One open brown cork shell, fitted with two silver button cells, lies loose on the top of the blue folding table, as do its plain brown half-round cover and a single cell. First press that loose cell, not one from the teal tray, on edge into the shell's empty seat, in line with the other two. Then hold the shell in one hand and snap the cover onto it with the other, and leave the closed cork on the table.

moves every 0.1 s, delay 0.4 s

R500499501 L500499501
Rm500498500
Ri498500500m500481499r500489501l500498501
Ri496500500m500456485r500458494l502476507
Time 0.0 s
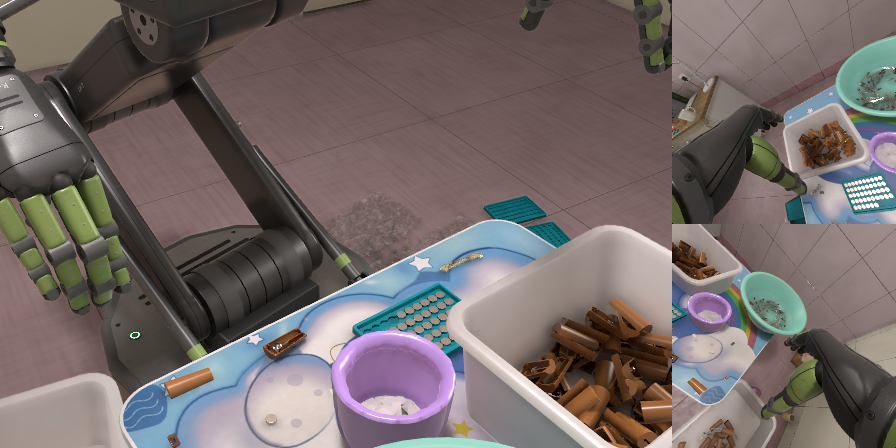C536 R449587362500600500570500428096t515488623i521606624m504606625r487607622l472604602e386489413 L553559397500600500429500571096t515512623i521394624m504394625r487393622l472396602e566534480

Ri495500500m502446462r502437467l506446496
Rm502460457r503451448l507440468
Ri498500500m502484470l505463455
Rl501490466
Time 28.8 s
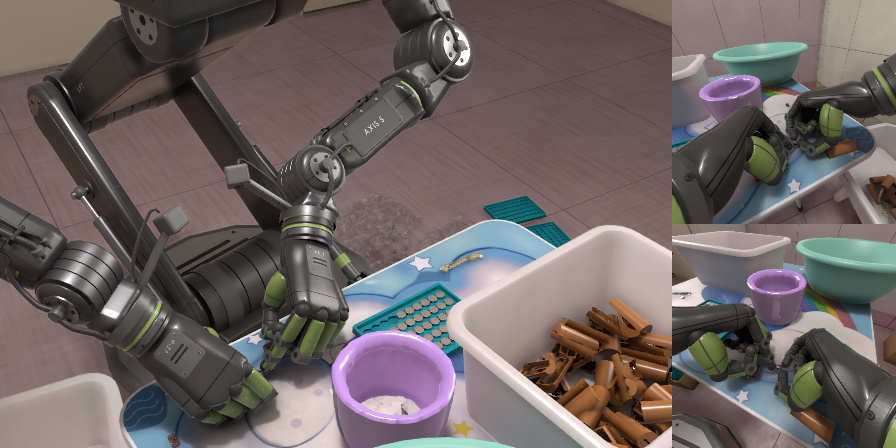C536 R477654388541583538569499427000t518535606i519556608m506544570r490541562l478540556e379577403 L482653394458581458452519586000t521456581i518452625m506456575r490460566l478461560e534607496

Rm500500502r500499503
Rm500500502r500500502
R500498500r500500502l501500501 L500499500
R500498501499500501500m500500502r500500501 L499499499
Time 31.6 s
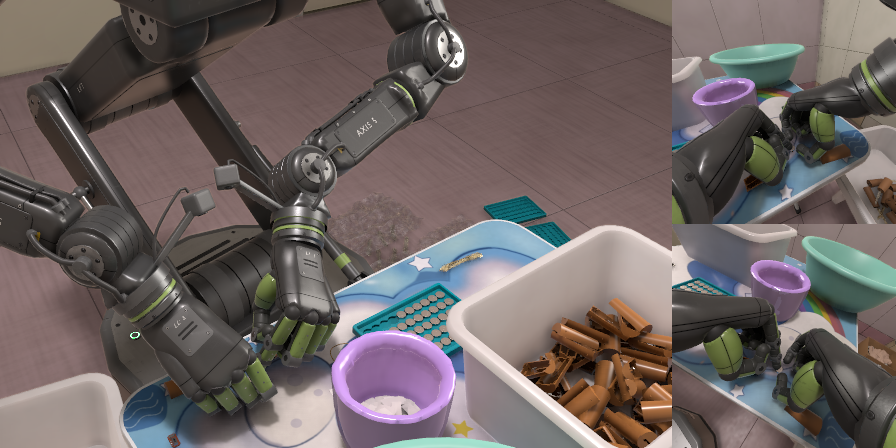C536 R476654387526593524569499427007t518531606i518563608m507544574r490541566l478539560e377584411 L480651392458581458452519586000t521456581i518452625m506456575r490460566l478461560e532607494

R502496502487496511500 L529477534e533490530
R502497502487496511500 L531479536e532488533
R502498502487496511500 L531482537e531486535
R503498502486495511500 L530484536e528484537
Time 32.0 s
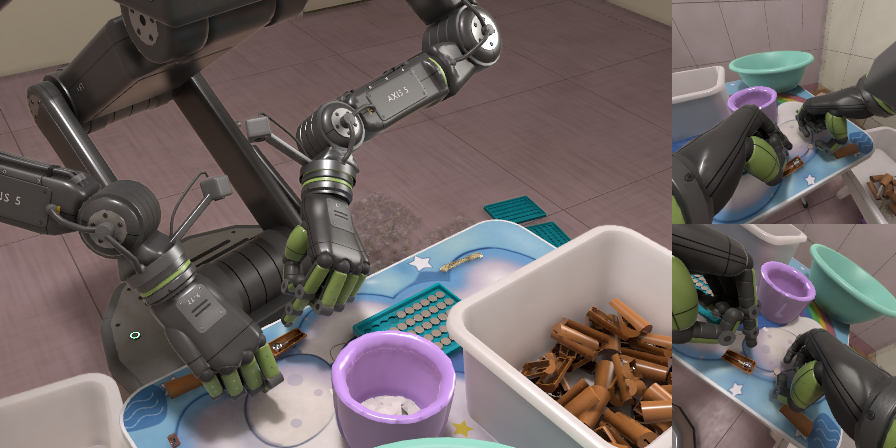C536 R476651387514598511572497431008t518531606i518564608m507544574r490541566l478539560e378586412 L489641403458581458452519585000t521456581i518452625m506456575r490460566l478461560e545605501

R503499502487496511500 L528486534e524482536
R502499502487496510500 L524488530e520483533
R502500502487496510500 L521490526e516484529
R502501503487496511500 L516492519e511487522
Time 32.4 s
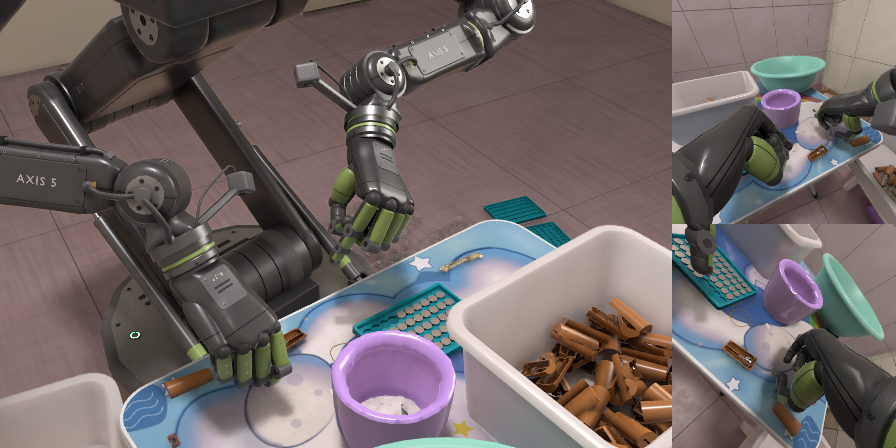C536 R476650387498600492577496436008t518531606i518564608m507544574r490541566l478539560e382592413 L502632419458581458452519585000t521456581i518452625m506456575r490460566l478461560e559600516

R503501502487496511500 L512494514e508490517
R502502502487496511500 L507497507e504495509
R502502502487495511500 L502499502e501498502
R502503502487495511500
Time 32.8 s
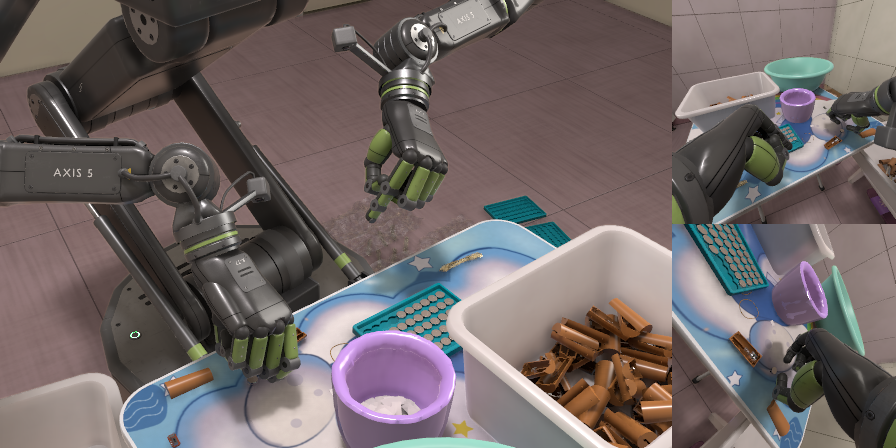C536 R476650387483594472581497442008t518531606i518564608m507544574r490541566l478539560e388597415 L512627431458581458452519585000t521456581i518452625m506456575r490460566l478461560e568592531

R501504502487496510500
R501502502492498506500
hold
hold
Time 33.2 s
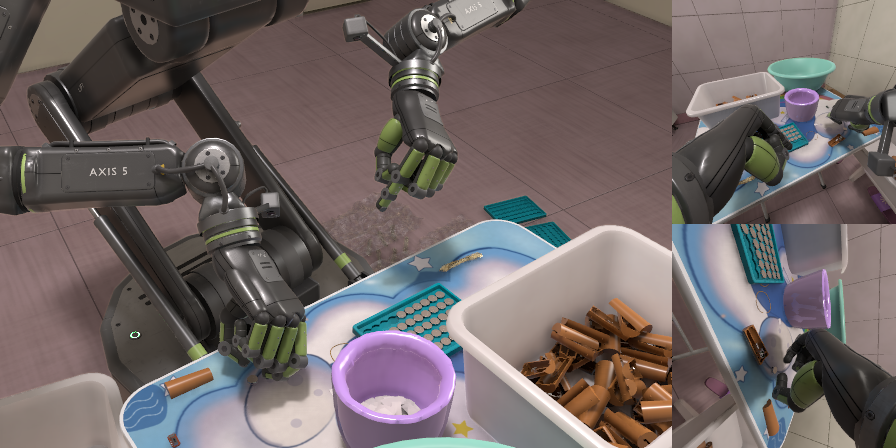C536 R476651387471583452585500448008t518531606i518564608m507544574r490541566l478539560e394603417 L514626434458580458452519586000t521456581i518452625m506456575r490460566l478461560e570590535

hold
R500503500500500500500
R500507501499499501500
R500508501
R500505501499499501500
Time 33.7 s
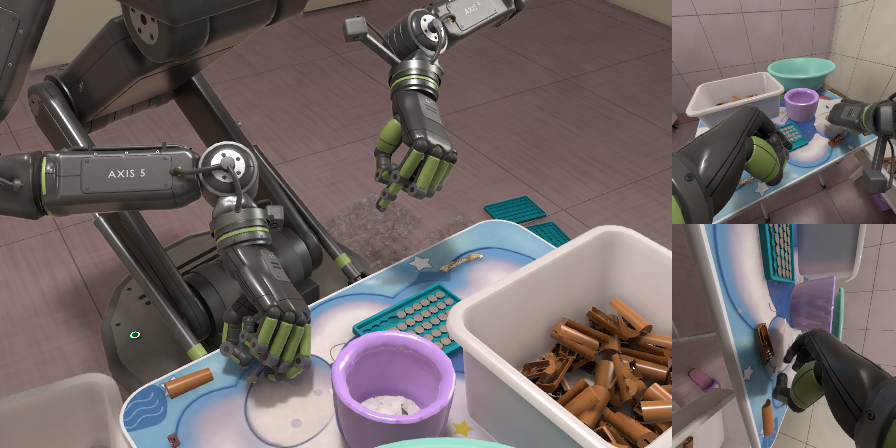C536 R476652387466575444586501450008t518531606i518564608m507544574r490541566l478539560e397605418 L514626434458581458452519586000t521456581i518452625m506456575r490460566l478461560e570590535

R500503501500500501500
hold
hold
Rt500505500i500495500
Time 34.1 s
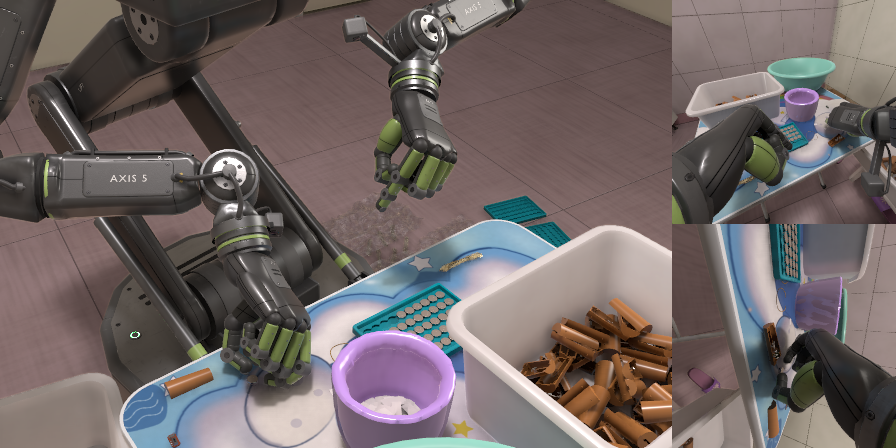C536 R476654387466575443587501450008t518531606i518564608m507544574r490541566l478539560e397606419 L514626434458581458452519586000t521456581i518452625m506456575r490460566l478461560e570590535

hold
Ri501495500
Ri501495500
Ri501495500
Rt500496500i500495500
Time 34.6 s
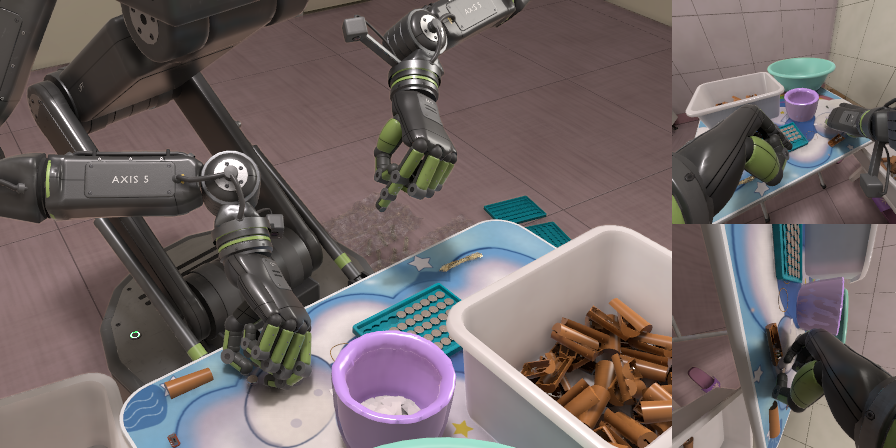C536 R476655387466574443587502450006t518532606i518563608m507544574r490541566l478539560e398606419 L514626434458581458452519586000t521456581i518452625m506456575r490460566l478461560e570590535

Rt500499499i500499499
Rt500502499i500498499m500500497r500500498l501500498
Rr500500497l501500497
R499500500i500499500m500500497r500500497
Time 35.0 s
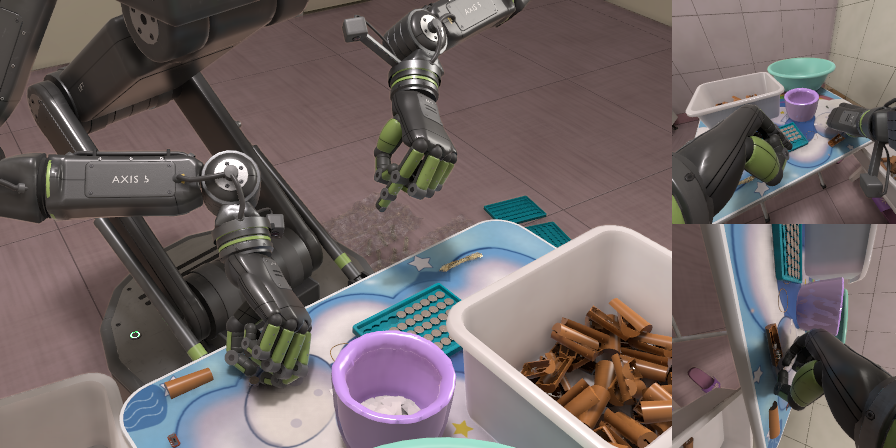C536 R476654387466574443587502450000t518535606i519557608m507544574r490541566l478539560e398606419 L514626434458580458452519586000t521456581i518452625m506456575r490460566l478461560e570590535

Rt500501500i500499500m500500497r500500497l500501498
Rt500501500m500500497l500501498
R499500500t500501500r500501498
Rt500501500i500499500
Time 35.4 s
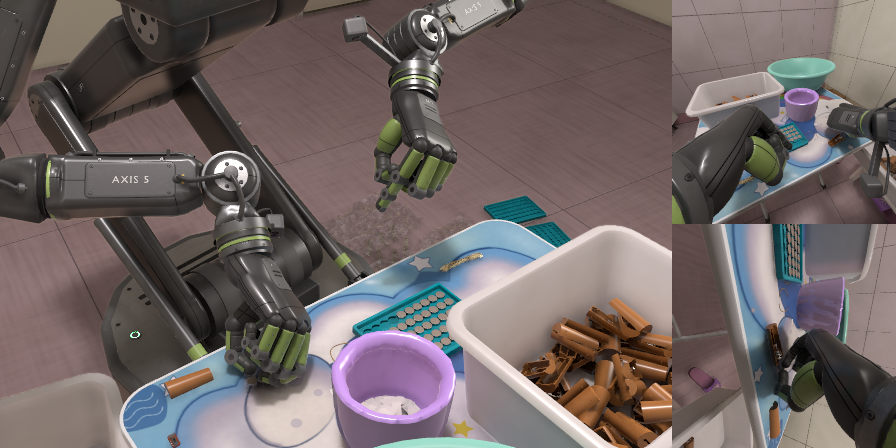C536 R476655387466574443587502450000t518536605i519555607m507544572r490541564l479539558e398606419 L514626434458581458452519586000t521456581i518452625m506456575r490460566l478461560e570590535

Rt500501500
hold
Rt500501500
hold
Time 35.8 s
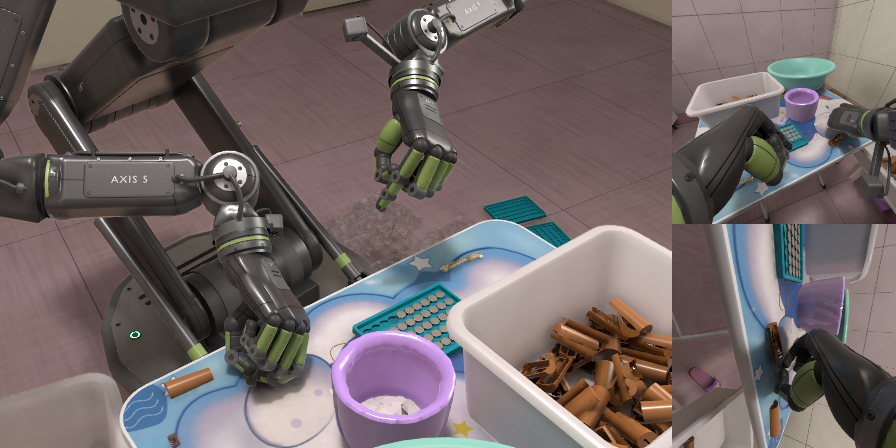C536 R476655387465574443587502450000t518537605i519554606m507544569r490541561l479540555e397606419 L514626434458581458452519586000t521456581i518452625m506456575r490460566l478461560e570590535

hold
R500499500
R501498501t500498500i499504501m500500502r500500502l500500502
R500498499t500495501i499508502m500499504r500500503l500500503
R500498498t500494501i499508501m499500505r500501503
R499499497m499499503r500500502l500500502
R499499497m500500502
Rr500499501
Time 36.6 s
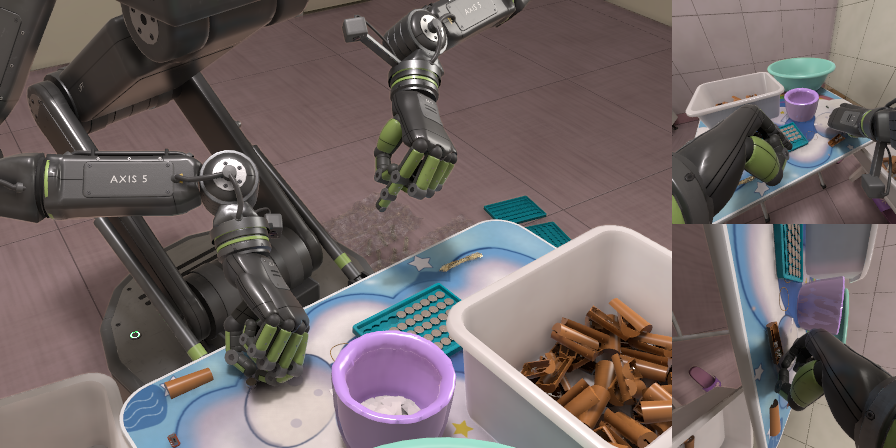C536 R476655387465574443587502450000t518538606i519554607m507544569r490541561l479540556e397606419 L514626434458581458452519586000t521456581i518452625m506456575r490460566l478461560e570590535

Rl500499501
Rr500499501
hold
R500500500t500501500
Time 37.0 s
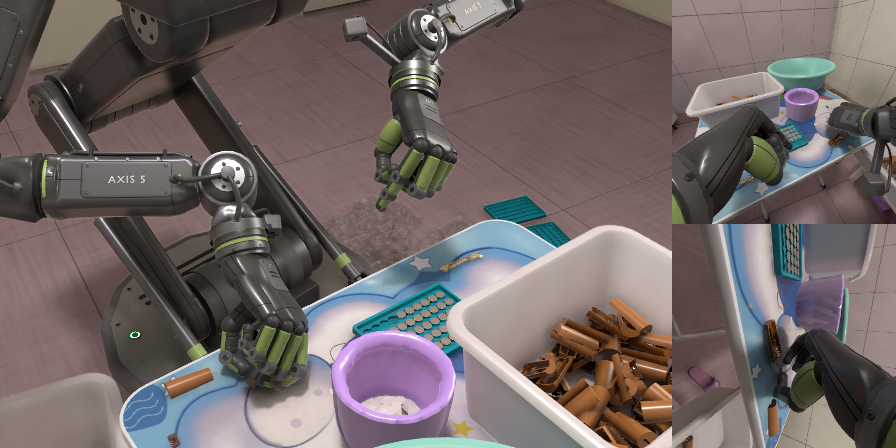C536 R475654386465574443587502450005t518532606i518562608m506543574r490541565l478540559e397605419 L514626434458581458452519586000t521456581i518452625m506456575r490460566l478461560e570590535

R500501499t500503499i500497499m500500499l501500499
R501501498t500501500i500499500m499500500l501500500
Rt500503499i500497499m500500499l500500499
Rt501505498i501496498m500500497r500500497l500500498
Rl501500497
Rt500498501i500501501m500500502r500500501l500500501
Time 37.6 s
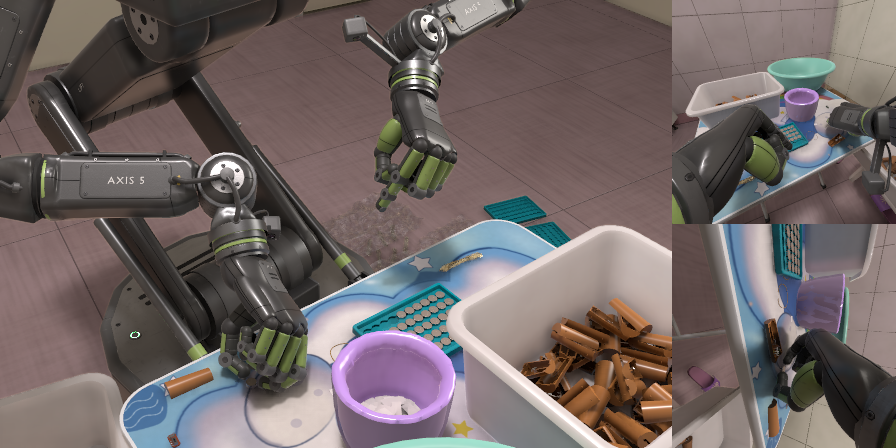C536 R475655386465574443587502450003t518533606i518561607m506543574r490540566l479539559e397605419 L514626434458581458452519586000t521456581i518452625m506456575r490460566l478461560e570590535

Ri499502501m500500502l500500502
Rt499497502i499502502m500500502
Rt500503501i500497502
Rt500505500i501496500
Ri501495500
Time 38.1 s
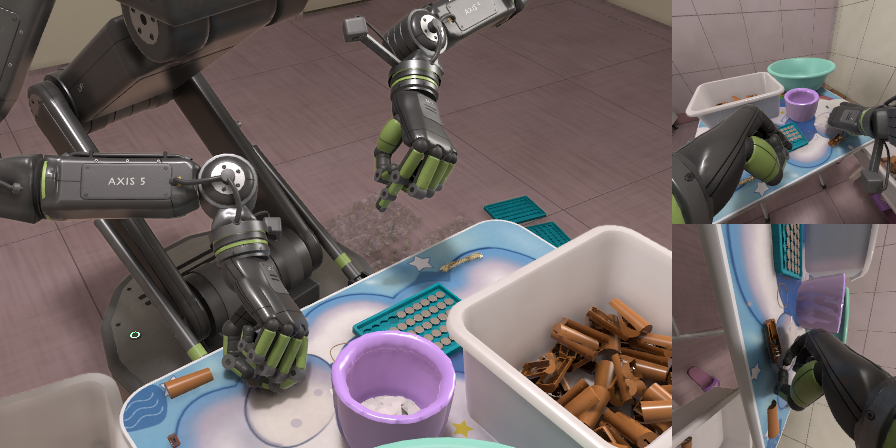C536 R475655385465574443587502450000t518536605i519559607m506543572r490540564l479539557e397605419 L514626434458581458452519586000t521456581i518452625m506456575r490460566l478461560e570590535

Rt500499499i500499499
Rt500501498i500497498m500501499r500500499l500500499
R499501500m500500497r500500497l500500498
Rl501500497
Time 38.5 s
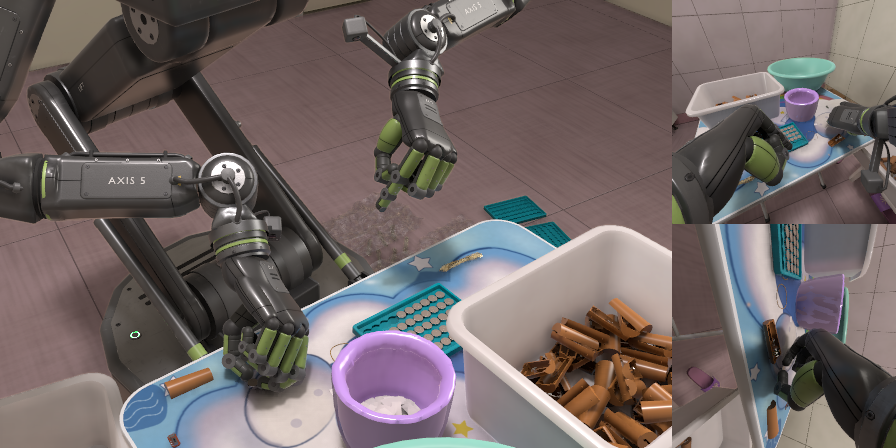C536 R476654385466574443587502450000t518536607i518558608m506543574r490540566l479539559e397605419 L514626434458580458452519586000t521456581i518452625m506456575r490460566l478461560e570590535

Rm500500497r500500497
Rl500501498
Rm500501498r499501498
hold
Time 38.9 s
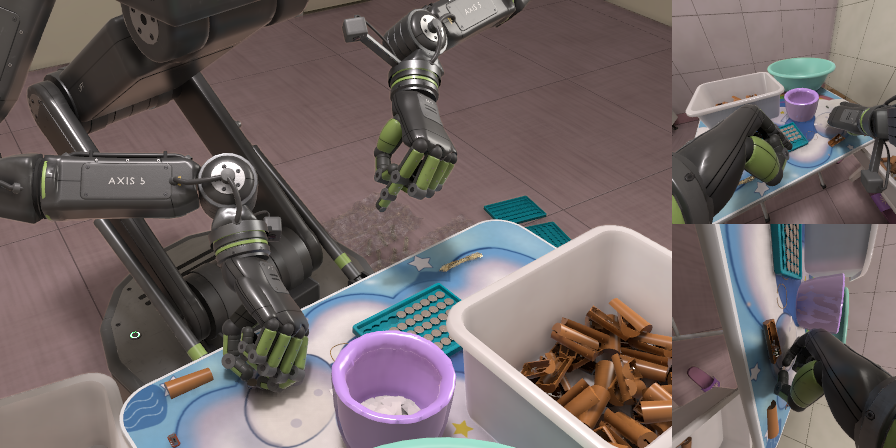C536 R475654385465574443587502450000t517536606i518557608m506544572r490540565l478539558e397605419 L514626434458581458452519586000t521456581i518452625m506456575r490460566l478461560e570590535

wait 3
R500496500503501497500
R500492499507502494500i500498500
R500490498510502492500e490489490
R500492499513503489500t501501499m500499501e488486489
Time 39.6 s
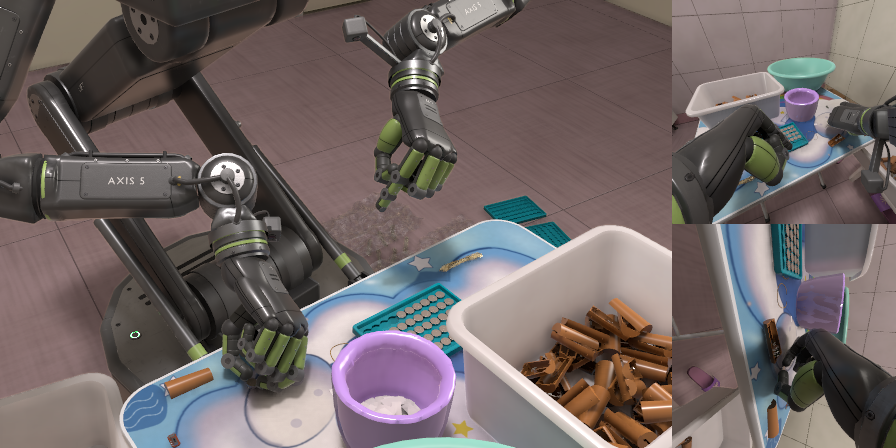C536 R475654385465574443587502450000t517535606i518557608m506544569r490541561l478540555e397605419 L514626434458581458452519586000t521456581i518452625m506456575r490460566l478461560e570590535

R500493499515504488500r500500501
R499494499515504488500i500499499l501500501
R499495499514504488500
R500496499514504488500
